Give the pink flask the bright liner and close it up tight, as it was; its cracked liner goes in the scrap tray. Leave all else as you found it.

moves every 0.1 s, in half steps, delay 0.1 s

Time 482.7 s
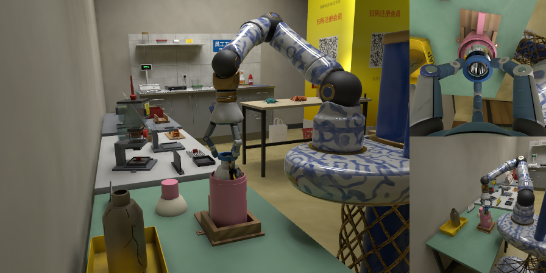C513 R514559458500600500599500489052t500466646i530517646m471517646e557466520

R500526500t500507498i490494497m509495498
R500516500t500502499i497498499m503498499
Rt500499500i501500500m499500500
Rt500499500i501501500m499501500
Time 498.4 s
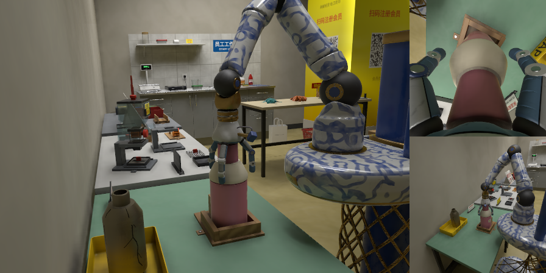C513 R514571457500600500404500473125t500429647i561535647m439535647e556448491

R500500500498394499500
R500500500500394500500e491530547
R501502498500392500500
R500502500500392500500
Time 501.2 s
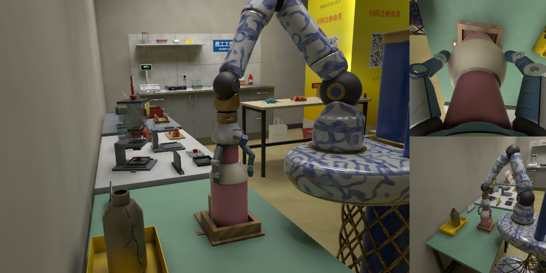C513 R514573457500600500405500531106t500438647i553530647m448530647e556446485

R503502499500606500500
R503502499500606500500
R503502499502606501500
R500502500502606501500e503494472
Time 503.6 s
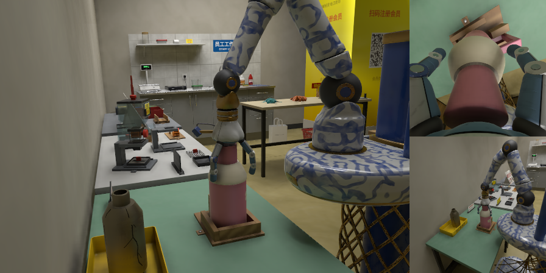C513 R514570457500600500565500576123t500429646i563529647m444537647e561441470

R500398500m498499500
R502392501501500498500
R507390504i500501500
R517392502
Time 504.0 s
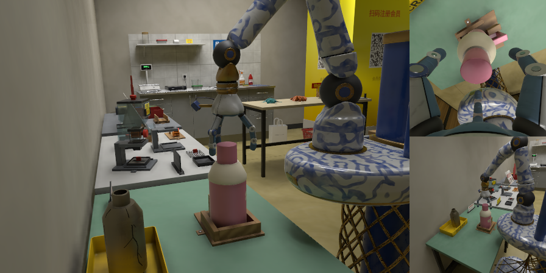C513 R514549457499600500565500576124t500430646i561534647m440536647e577435468

R535402502
R550416504
R547440504501502498500
R535464502e546502481
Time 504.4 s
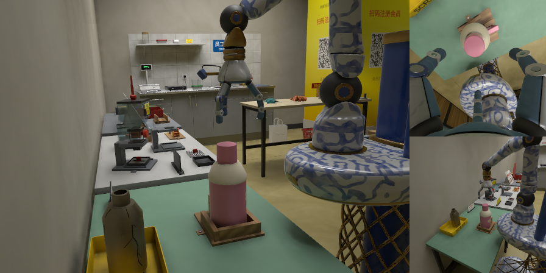C513 R521528458499600500564501576124t500430646i561535647m440535647e596433464

R517486502
R506496501
hold
hold
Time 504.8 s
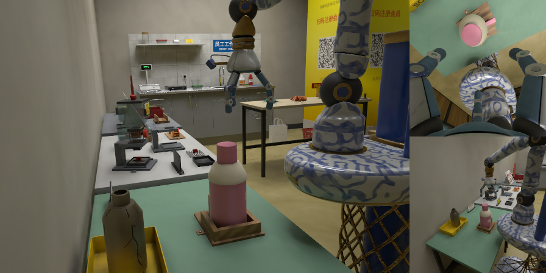C513 R526523458500600500565500576124t500430646i561535647m440535647e603433461

hold
hold
hold
hold
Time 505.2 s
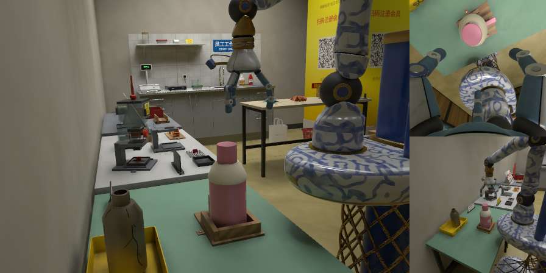C513 R526523458500600500565500576124t500430646i561535647m440535647e603433461

hold
hold
hold
hold
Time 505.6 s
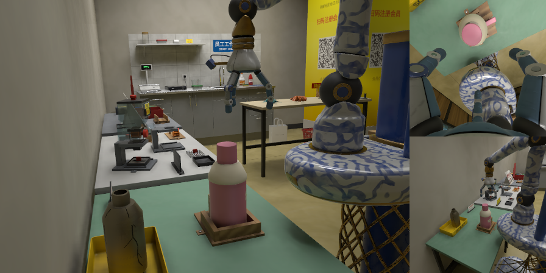C513 R526523458500600500565500576124t500430646i561535647m440535647e603433461

done
